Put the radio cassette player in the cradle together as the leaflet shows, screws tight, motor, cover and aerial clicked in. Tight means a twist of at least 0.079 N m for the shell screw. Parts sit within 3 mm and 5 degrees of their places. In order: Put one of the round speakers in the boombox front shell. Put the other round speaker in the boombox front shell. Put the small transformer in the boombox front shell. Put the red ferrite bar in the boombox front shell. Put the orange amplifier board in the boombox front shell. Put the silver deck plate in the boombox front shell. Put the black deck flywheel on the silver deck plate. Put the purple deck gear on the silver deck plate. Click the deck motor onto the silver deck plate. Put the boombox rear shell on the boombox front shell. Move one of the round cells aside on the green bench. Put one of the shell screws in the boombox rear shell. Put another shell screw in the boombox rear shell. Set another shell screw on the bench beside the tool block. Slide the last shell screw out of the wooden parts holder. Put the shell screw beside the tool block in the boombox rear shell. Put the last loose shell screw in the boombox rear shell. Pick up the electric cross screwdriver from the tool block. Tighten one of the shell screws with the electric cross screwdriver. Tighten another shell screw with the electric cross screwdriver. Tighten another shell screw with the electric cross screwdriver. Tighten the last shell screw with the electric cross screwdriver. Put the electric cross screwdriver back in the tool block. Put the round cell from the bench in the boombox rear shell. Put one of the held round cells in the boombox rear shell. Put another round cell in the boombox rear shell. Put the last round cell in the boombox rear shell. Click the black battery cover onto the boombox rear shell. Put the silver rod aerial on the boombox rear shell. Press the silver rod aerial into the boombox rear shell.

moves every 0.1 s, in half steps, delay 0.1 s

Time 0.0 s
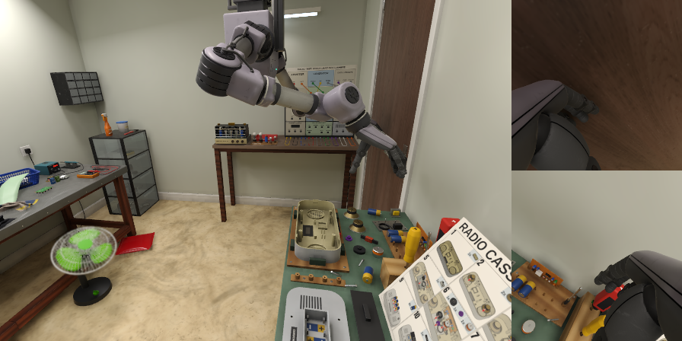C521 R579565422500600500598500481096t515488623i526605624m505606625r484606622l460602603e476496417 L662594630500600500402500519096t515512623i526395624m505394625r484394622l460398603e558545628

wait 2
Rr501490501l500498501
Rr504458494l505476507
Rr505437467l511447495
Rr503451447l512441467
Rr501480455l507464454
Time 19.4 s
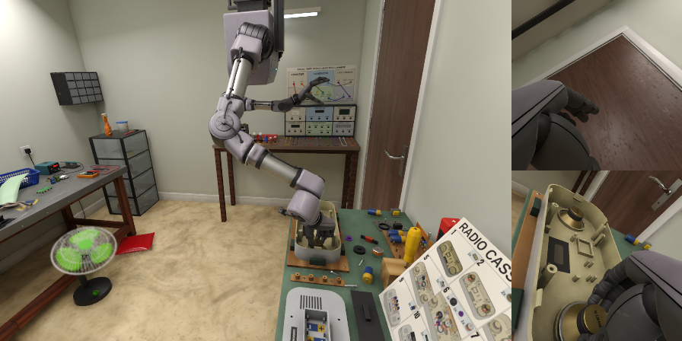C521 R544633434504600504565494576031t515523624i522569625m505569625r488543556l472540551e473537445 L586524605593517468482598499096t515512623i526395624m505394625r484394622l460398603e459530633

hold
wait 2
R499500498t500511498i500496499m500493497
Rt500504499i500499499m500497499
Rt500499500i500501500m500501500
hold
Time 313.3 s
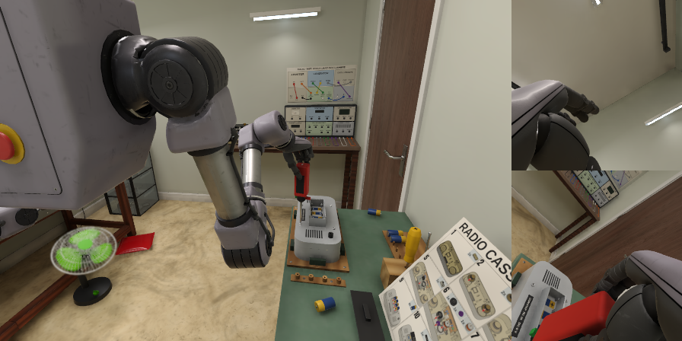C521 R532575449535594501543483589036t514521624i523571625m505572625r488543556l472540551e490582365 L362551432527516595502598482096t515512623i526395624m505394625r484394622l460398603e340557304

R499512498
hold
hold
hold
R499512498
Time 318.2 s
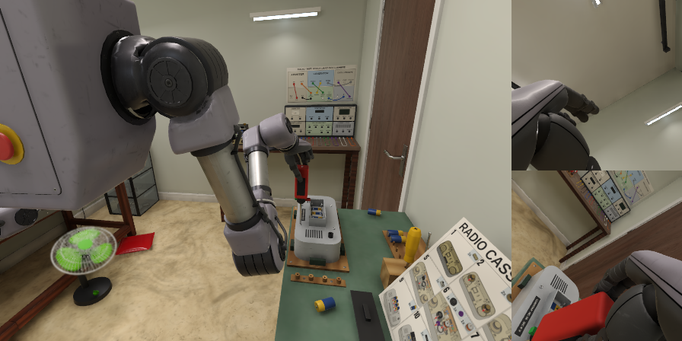C521 R532576449534594506528484595037t517520624i523570625m505572625r488543556l472540551e498581359 L362551432528517595502598482096t515512623i526395624m505394625r484394622l460398603e340557304

R498496501501482502500
R498496501501486502500t508547480i499479493m499480492
R500494500503494500500
R498492501t504546480i499478493m499481492
R500490503
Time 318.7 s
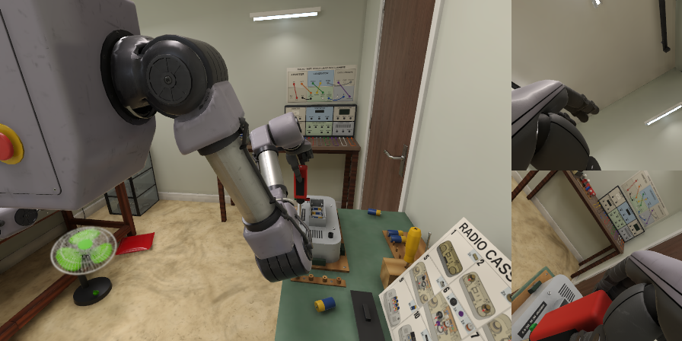C521 R532576448533594510512485598036t523520624i523571625m505570625r488543556l472540551e509578353 L362551432528517595502598482096t515512623i526395624m505394625r484394622l460398603e340557304

R500488503
Rt503545481m499481492
hold
hold
Rt502545481i499478493
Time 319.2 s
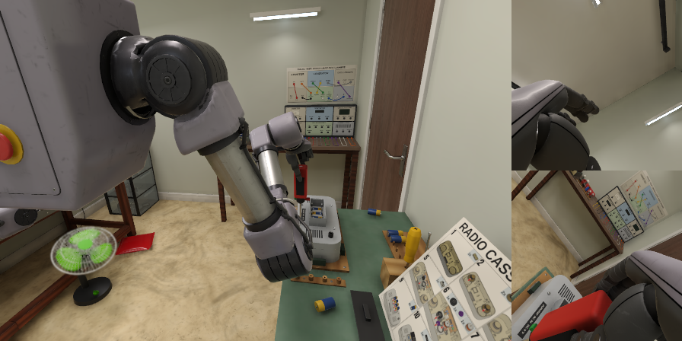C521 R532575448533594511512485598036t521520624i523571625m505570625r488543556l472540551e508578353 L362550432527517595502598482096t515512623i526395624m505394625r484394622l460398603e340557304

hold
R500496503
R501502502503500500500t501545481i499478493
R501502502503492500500
R500502500501486502500
R500500497500484500500
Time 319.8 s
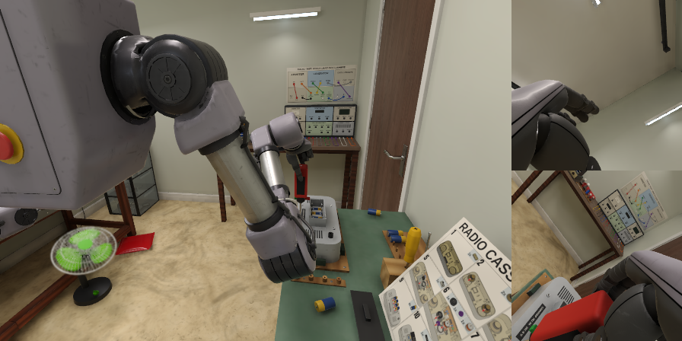C521 R532575449532594513508484598036t519520624i523571625m505571625r488543556l472540551e512576350 L362551432527517595502598482096t515512623i526395624m505394625r484394622l460398603e340557304

R499500498500486500500
R500498500501492502500
R500494500t502545481i499478493
R500492500
R500494500
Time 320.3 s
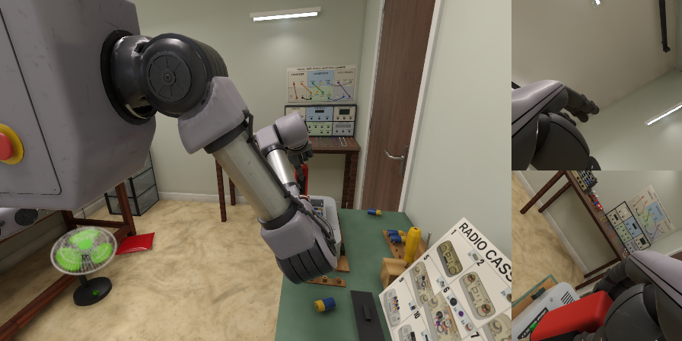C521 R532575449531594515501484599036t519520624i523571625m505571625r488543556l472540551e518573348 L362551432527517595502598482096t515512623i526395624m505394625r484394622l460398603e340557304

hold
Rt501544481i499478493m500479491
hold
hold
R500486500
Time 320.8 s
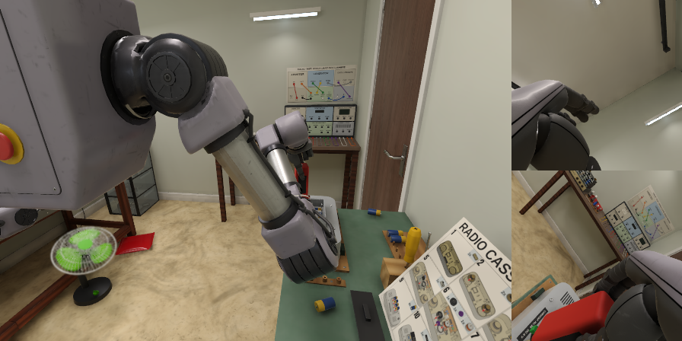C521 R532574449531594515501484599036t516521624i523571625m505572625r488543556l472540551e518573347 L362551432527517595502598482096t515512623i526395624m505394625r484394622l460398603e340557304

R502474499
R511468494502508499500
R520468489500518500500
R528464483500528500500
R535462480500534500500
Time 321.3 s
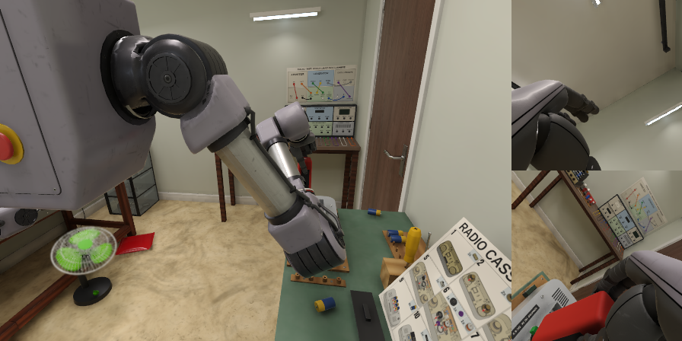C521 R535567446532594512513484598036t515521624i523571625m505572625r488543556l472540551e522570350 L362551432527517595502598482096t515512623i526395624m505394625r484394622l460398603e340557304

R537464476499538498500
R539468475499538498500
R543476474500536500500
R552482469500538500500
R554494465499536498500
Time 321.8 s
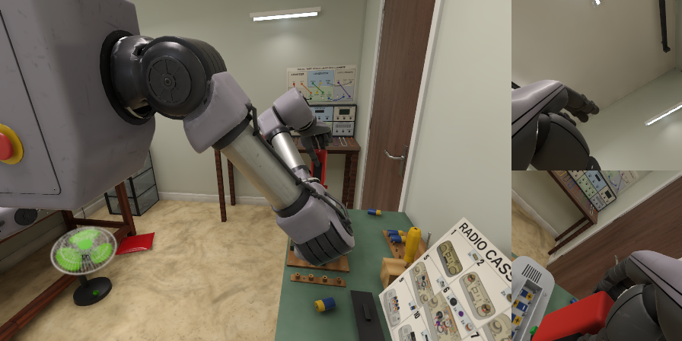C521 R547560438534594500545484588036t515521624i523571625m505572625r488543556l472540551e528566351 L362551432528517595502598482096t515512623i526395624m505394625r484394622l460398603e340557304

R549504469499536498500
R548512470500536500500
R544514472500534500500
R539514475499528498500
R532512480499524498500
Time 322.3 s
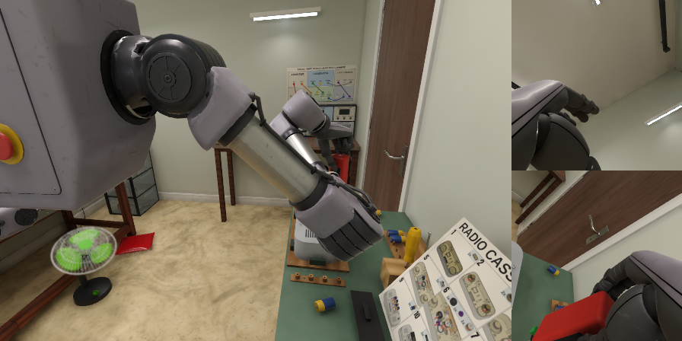C521 R558563430533594489569484570036t515521624i523571625m505572625r488543556l472540551e535560346 L362551432528517595502598482096t515512623i526395624m505394625r484394622l460398603e340557304

R523506487500516500500
R514502492500510500500
hold
R500500500
hold
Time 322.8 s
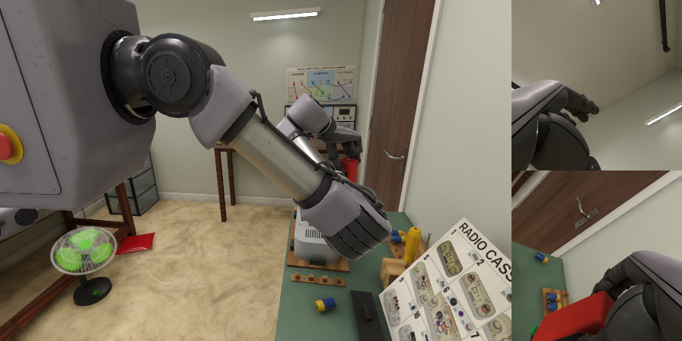C521 R562564428532594487575484564036t515521624i523571625m505572625r488543556l472540551e537558345 L362551432527517595502598482096t515512623i526395624m505394625r484394622l460398603e340557304

hold
B500501499
B500505492
B500512483
B499515479
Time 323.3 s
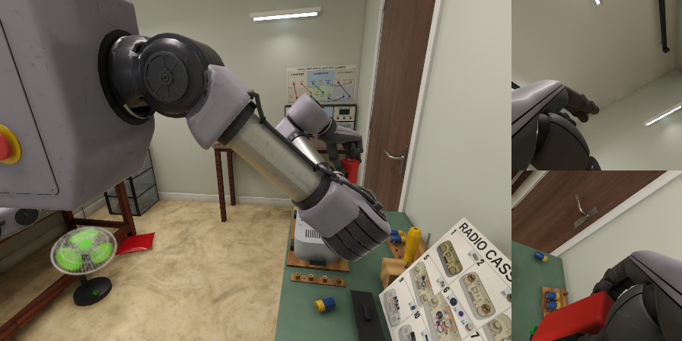C521 R562564426532594486576484563036t515521624i523571625m505572625r488543556l472540551e536558344 L362551433529516594502598482096t515512623i526395624m505394625r484394622l460398603e339557305

B499510486
hold
hold
hold
hold
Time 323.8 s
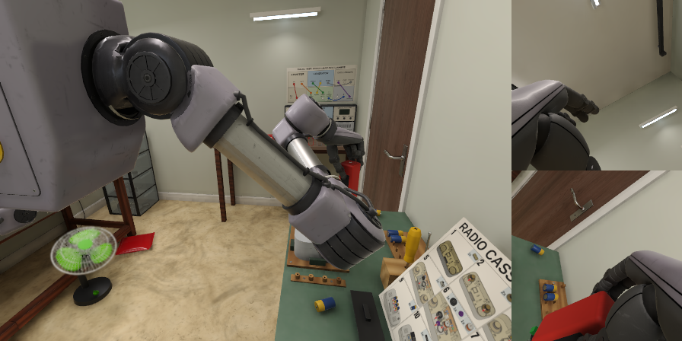C521 R561564422531594485578484561036t515521624i523571625m505572625r488543556l472540551e532558340 L361551435532517593501598482096t515512623i526395624m505394625r484394622l460398603e334557308

hold
hold
R513498497500504500500
R529500492500510500500
R556502484500520500500
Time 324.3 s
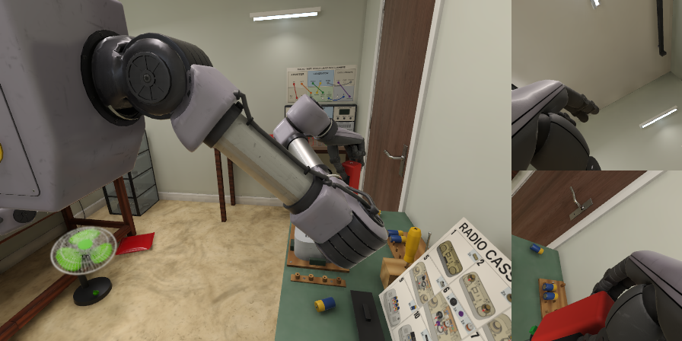C521 R563565421531594484580484558036t515521624i523571625m505572625r488543556l472540551e534555339 L361551435532517593501598482096t515512623i526395624m505394625r484394622l460398603e334557308

R575502476500528500500
R590502472500534500500
R598504469500536500500
R599506467500536500500
R595506465499536498500
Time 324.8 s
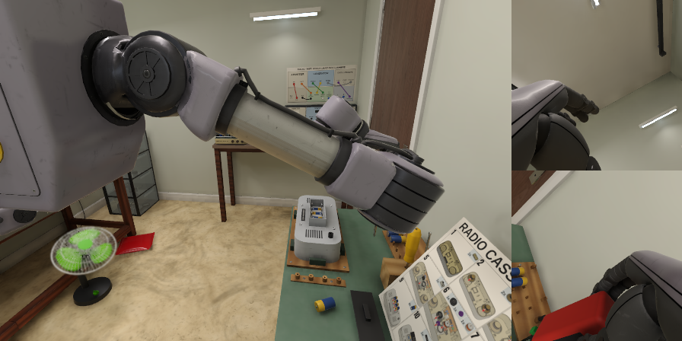C521 R584566413525594476592484535036t515521624i523571625m505572625r488543556l472540551e545539334 L361551435532517593501598482096t515512623i526395624m505394625r484394622l460398603e334557308

R593508462500536497500
R590510459502536499500
R593508457500536500500
R592510458499536498500
R575512463499534498500
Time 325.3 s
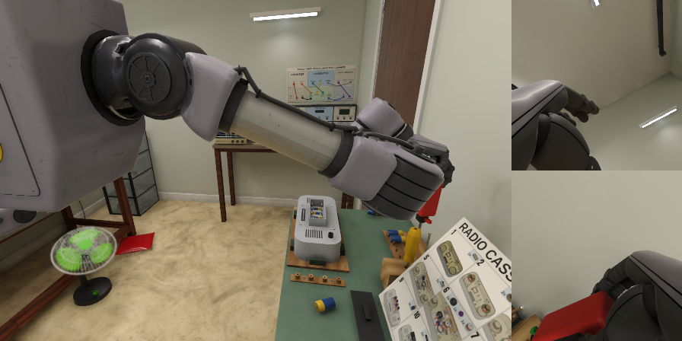C521 R611569401515594469599484499036t515521624i523571625m505572625r488543556l472540551e546538341 L361551435532517593501598482096t515512623i526395624m505394625r484394622l460398603e334557308

R557512465499530498500
R534516465499522498500
R517524466499516498500
R505526478
R501520492
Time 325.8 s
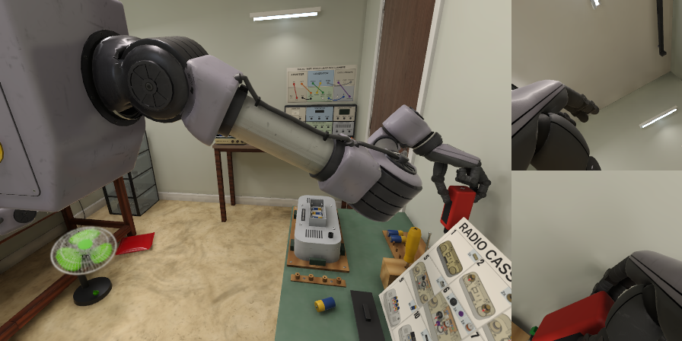C521 R619574393509594467597484481036t515521624i523571625m505572625r488543556l472540551e545541345 L361551435532517593501598482096t515512623i526395624m505394625r484394622l460398603e334557308

R498510501
hold
hold
hold
R501506502
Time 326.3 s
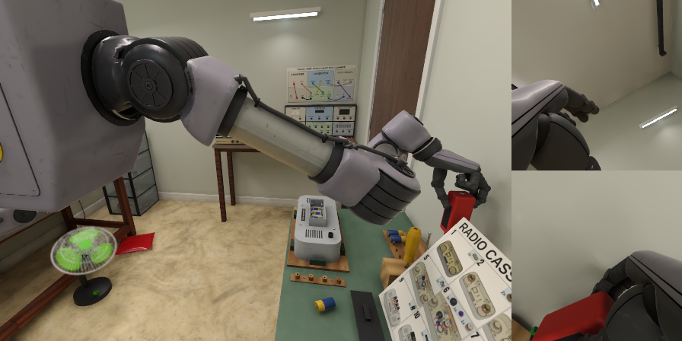C521 R619576392509594467597484481036t515521624i523571625m505572625r488543556l472540551e544542345 L361551435532517593501598482096t515512623i526395624m505394625r484394622l460398603e334557308

R501512502500502500500
R500516500
R502514499
R502512499
R501510502
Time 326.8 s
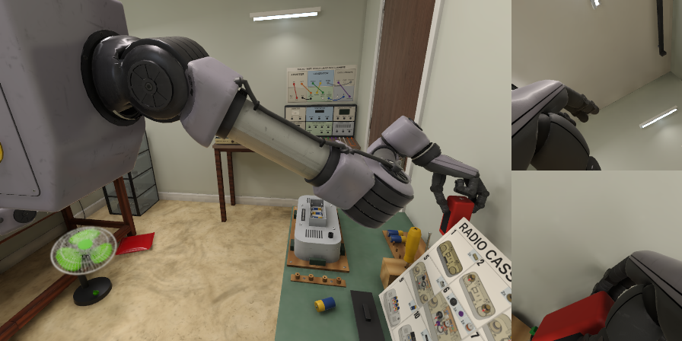C521 R619580392509594466597484480036t515521624i523571625m505572625r488543556l472540551e543544346 L361551435532517593501598482096t515512623i526395624m505394625r484394622l460398603e334557308

hold
hold
hold
R500508500
R500520500
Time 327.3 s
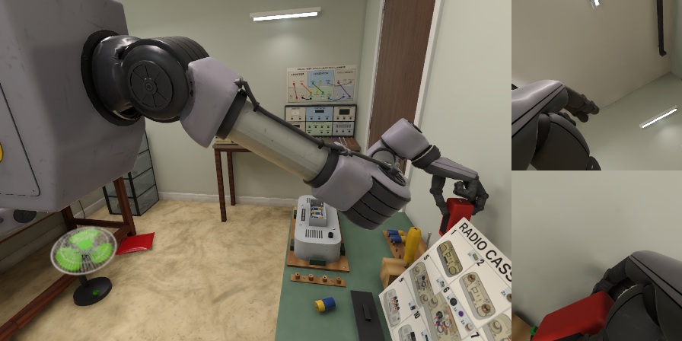C521 R619581392509594466597484480036t515521624i523571625m505572625r488543556l472540551e542545346 L361551435532517593501598482096t515512623i526395624m505394625r484394622l460398603e334557308

R500532500501500502500
R497548500t505543482i499478493m500477490
R492560496t508544482i498478493m500477491
R489560496
R500526500
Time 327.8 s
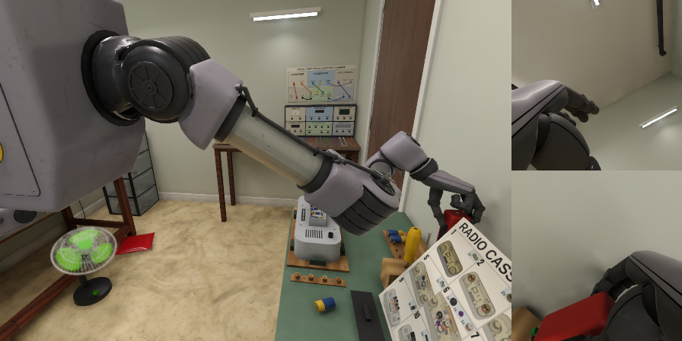C521 R618592392508594467597484480036t513521624i523571625m505573625r488543556l472540551e539550349 L361551435532517593501598482096t515512623i526395624m505394625r484394622l460398603e334557308

R504516502
R500514500
R500512500
Rt505545481m500478492
hold
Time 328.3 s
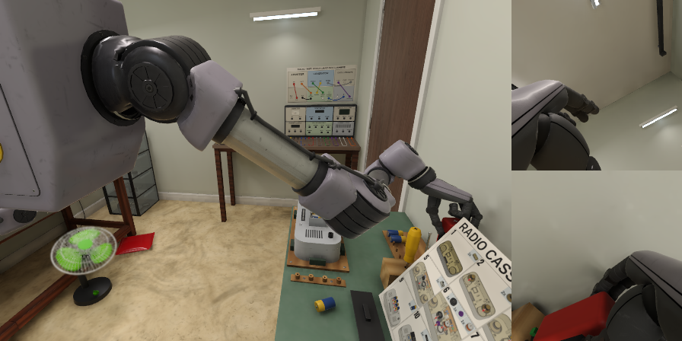C521 R619595392508594467597484480036t512521624i523571625m505573625r488543556l472540551e537552350 L361551435532517593501598482096t515512623i526395624m505394625r484394622l460398603e334557308

hold
R500500500t502524494i499489498m500488497
Rt501500500i500499500m500499500
Rt501500500i500501500m500500499
Rt501500500m500501500
Ri500501500m500501500
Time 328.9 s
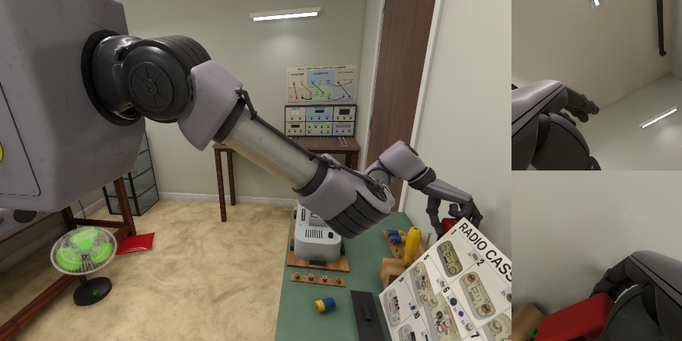C521 R619595392509594467597484480040t512518624i523572625m505574625r488543556l472540551e537552350 L361551435532517593501598482096t515512623i526395624m505394625r484394622l460398603e334557308

Rt500500499i500501500m500501500
Rt500497499i500505500m500505500
Rt501492500i501509500m500508500r500498505l500499504
Rt502492500i501510500m500510500r500497506
Rt502495501i501506500m500506500r500497507l500499504
Rt501499500i500502500m500501500r500499505l500499504
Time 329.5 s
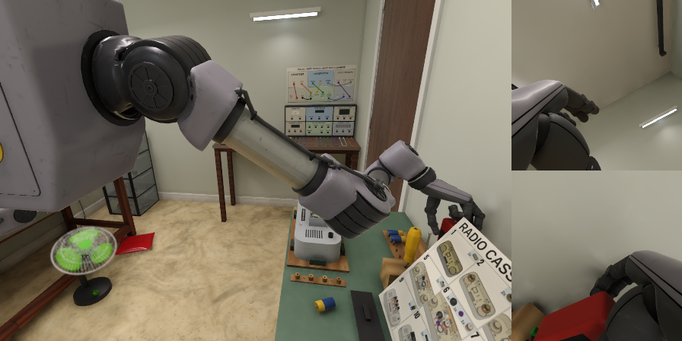C521 R619595392508594467597484480058t514510624i524582625m505584625r489540561l472539554e537552350 L361551435532517593501598482096t515512623i526395624m505394625r484394622l460398603e334557308

Rt501501500r500500504l500499504
Rm500498500l500499503
Rl500499502
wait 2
R500484500
R500468500
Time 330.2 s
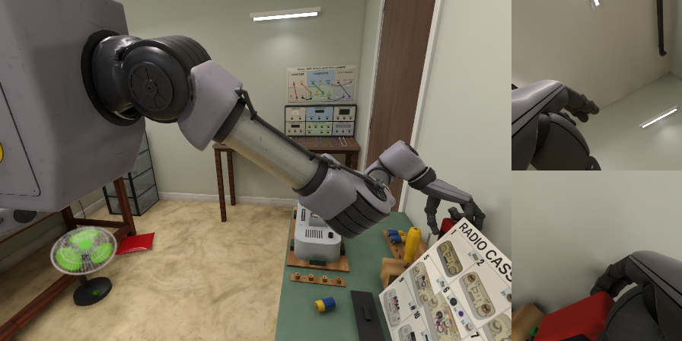C521 R619595392508594467597485480058t515510624i524583625m505583625r489540566l473538559e538551350 L361551435532517593501598482096t515512623i526395624m505394625r484394622l460398603e334557308

R496452501
R488446502
R468456505
R453472509
R455488508
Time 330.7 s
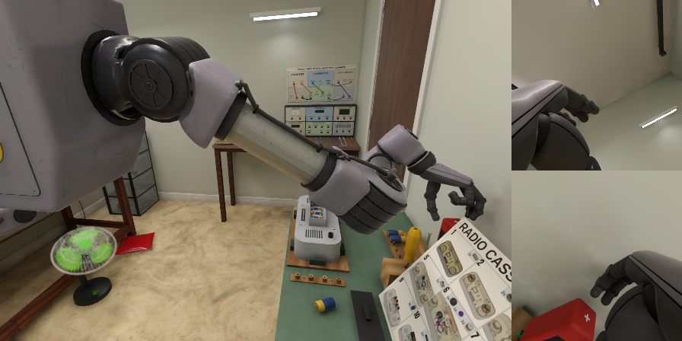C521 R616584393509594467597484480058t515510624i524583625m505583625r489540566l473538559e541547345 L361551435532516593501598482096t515512623i526395624m505394625r484394622l460398603e334557308

R471494505
R487496503
hold
hold
hold
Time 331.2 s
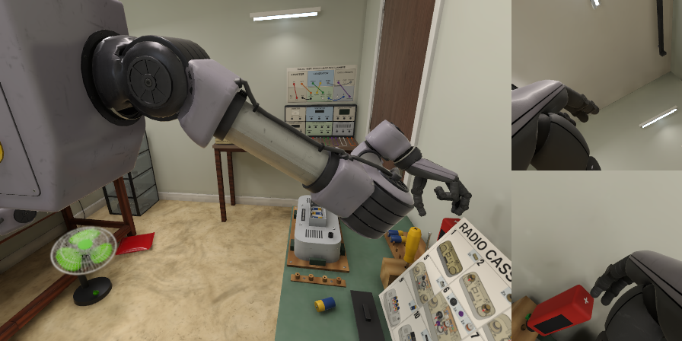C521 R609582394508594467597484480058t515510624i524583625m505583625r489540566l473538559e541546343 L361551435532517593501598482096t515512623i526395624m505394625r484394622l460398603e334557308

Ri500501500m500499500
Rt500495501i501506501m500488496
Rt500487501i501514501m500473482
Rt500481499i502518499m500464460
Rt500483498i501514498m500476458
Rm500490472
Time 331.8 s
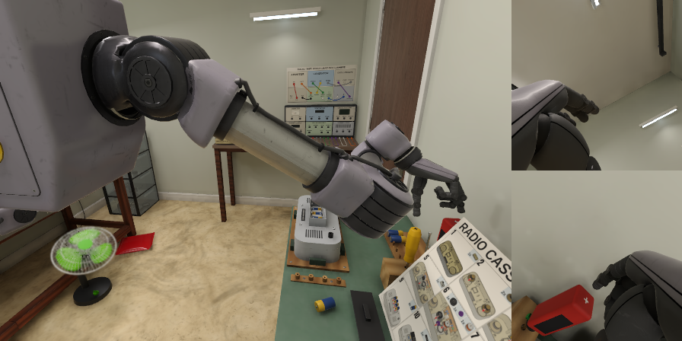C521 R609582394508594467597484480065t515494624i525600626m505548594r489540566l473538559e541546343 L361551435532517593501598482096t515512623i526395624m505394625r484394622l460398603e334557308

Rm500499490
Rm500499496
hold
R493500501t500503501i499493501
R478502502t500507501i499489501
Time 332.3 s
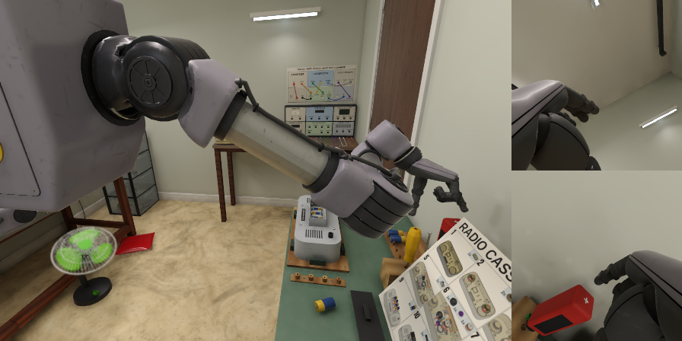C521 R609582394508594467597484480070t515488623i526603625m505543575r489540566l473538559e541546342 L361551435532517593501598482096t515512623i526395624m505394625r484394622l460398603e334557308

R453506504t500510501i499488500
R424512507t500510501i499490498
R406522503501496502500t500510499i499490493
R401534494505492503500t500511494
R401546484509488505500t501509492i500497495
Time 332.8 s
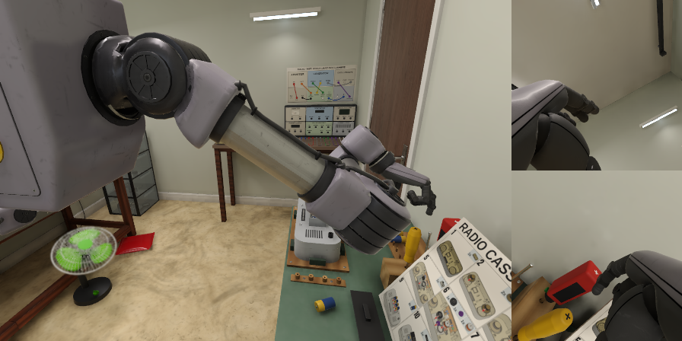C521 R592586396509594468597485482046t515503624i524584621m505543574r489540566l473538559e539550338 L361550435532516593501598482096t515512623i526395624m505394625r484394622l460398603e334557308

R403554477512484508500t500512500i499491498m500500499r500500499l500500499
R405558476513484510500t500498501i500500498m500501500r500500501l500500501
R405558476515484509500t500500497i500501500r500500501l500500501
R402560476515484509500t501511496i500492499m500500498r500500499l500500499
R405560476513484507500t500498498i500501499m500499500r500501500l500500499
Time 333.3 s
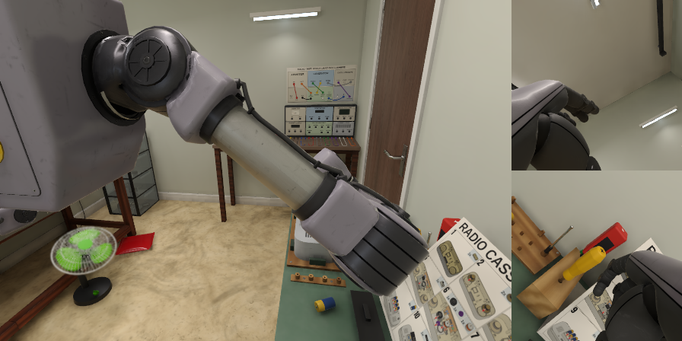C521 R566600391508598480599491494036t515511618i524581617m505544574r489540566l473538560e534550320 L361551435532517593501598482096t515512623i526395624m505394625r484394622l460398603e334557308

R405560476513484507500t500499500i500500499r500501500
R405558476513484507500t500507499i499493498m500500498r500500498l500500499
R405560476515482509500t500498499i500501500m500501500r500499500l500500501
R406560475515482509500t500495497i501506500
R426564474513484507500t500493498m500500502
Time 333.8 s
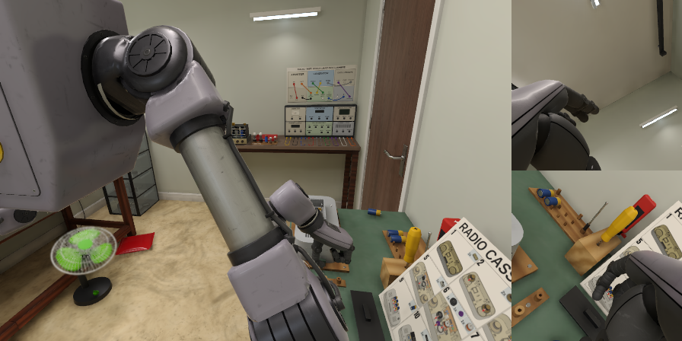C521 R541616385503600493600497509030t516515617i523577616m505544573r489540565l473537559e508565305 L361551435532517593501598482096t515512623i526395624m505394625r484394622l460398603e334557308

R453576473509486505500
R492574473507492505500
R526558482504496502500
R541542488
R532526492
